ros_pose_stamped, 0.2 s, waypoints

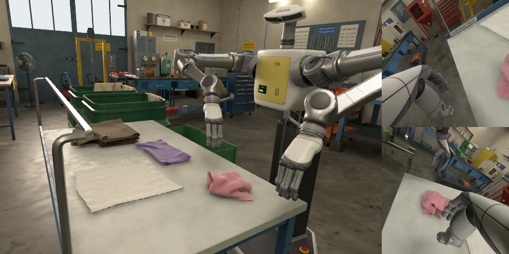R 510 171 929, -1 0 -100, 40 92 0, 38, tips 14 23 134, 25 78 135, 6 77 135, -11 78 131. L 483 533 914, -10 -6 -99, -92 -39 11, 39, tips 14 -23 134, 25 -78 136, 7 -79 136, -11 -79 132. Base. Camera 977 976 1236, -40 -88 -26, -92 40 4
right_pose: {position: {x: 0.5095, y: 0.1708, z: 0.9286}, orientation: {x: -0.205, y: -0.979, z: 0.002, w: 0.002}}
right_gripper: {position: 0.0382}
right_thumb: {thumb_x: 0.0141, thumb_y: 0.0234, thumb_z: 0.1344}
right_index: {index_x: 0.0247, index_y: 0.0782, index_z: 0.1351}
right_middle: {middle_x: 0.0064, middle_y: 0.0773, middle_z: 0.1353}
right_ring: {ring_x: -0.0113, ring_y: 0.0780, ring_z: 0.1312}
left_pose: {position: {x: 0.4828, y: 0.5331, z: 0.9141}, orientation: {x: 0.832, y: -0.552, z: -0.026, w: 0.052}}
left_gripper: {position: 0.0391}
left_thumb: {thumb_x: 0.0140, thumb_y: -0.0232, thumb_z: 0.1344}
left_index: {index_x: 0.0248, index_y: -0.0780, index_z: 0.1359}
left_middle: {middle_x: 0.0068, middle_y: -0.0789, middle_z: 0.1356}
left_ring: {ring_x: -0.0112, ring_y: -0.0793, ring_z: 0.1316}
base: {forward: 0.0000, left: 0.0000, turn_left: 0.000}

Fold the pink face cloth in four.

right_pose: {position: {x: 0.5097, y: 0.1709, z: 0.9284}, orientation: {x: -0.205, y: -0.979, z: 0.002, w: 0.002}}
right_gripper: {position: 0.0385}
right_thumb: {thumb_x: 0.0143, thumb_y: 0.0231, thumb_z: 0.1345}
right_index: {index_x: 0.0247, index_y: 0.0783, index_z: 0.1350}
right_middle: {middle_x: 0.0064, middle_y: 0.0774, middle_z: 0.1353}
right_ring: {ring_x: -0.0114, ring_y: 0.0779, ring_z: 0.1317}
left_pose: {position: {x: 0.4879, y: 0.5033, z: 0.9068}, orientation: {x: 0.805, y: -0.592, z: -0.016, w: 0.039}}
left_gripper: {position: 0.0392}
left_thumb: {thumb_x: 0.0137, thumb_y: -0.0230, thumb_z: 0.1344}
left_index: {index_x: 0.0247, index_y: -0.0781, index_z: 0.1358}
left_middle: {middle_x: 0.0068, middle_y: -0.0790, middle_z: 0.1356}
left_ring: {ring_x: -0.0112, ring_y: -0.0794, ring_z: 0.1315}
base: {forward: -0.0001, left: -0.0001, turn_left: 0.000}
